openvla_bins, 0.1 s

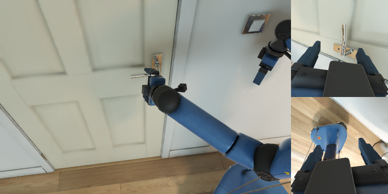R 487 -97 1035, 0 59 81, 61 -64 46, 94. L 9 -52 954, -28 -29 91, 6 -96 -29, 94. Camera 1794, 0 -59 -81

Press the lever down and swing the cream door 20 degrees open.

128 128 128 128 128 128 255 128 127 130 139 123 121 255
